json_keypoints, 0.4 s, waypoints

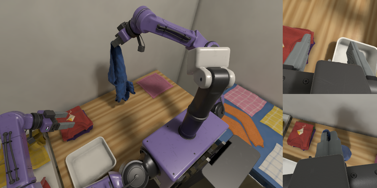R 547 16 542, 69 32 -65, 42 -91 0, 4. L 461 370 285, 9 -71 -70, -99 -12 1, 69. Base. Camera -42 302 865, 54 -42 -73, -60 -80 1
{"right": {"points": [464.4, -23.0, 619.5, 542.2, 26.9, 542.0, 552.5, 4.8, 541.9]}, "left": {"points": [451.2, 454.7, 368.5, 417.3, 364.0, 284.8, 505.6, 375.1, 284.3]}, "base": [0.0, 0.0, 0.000]}

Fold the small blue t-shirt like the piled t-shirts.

{"right": {"points": [490.6, 13.6, 564.5, 566.5, 61.5, 484.0, 575.9, 41.2, 484.0]}, "left": {"points": [439.1, 449.4, 374.4, 413.7, 364.1, 283.2, 497.6, 382.8, 282.9]}, "base": [0.1, 0.0, 0.000]}
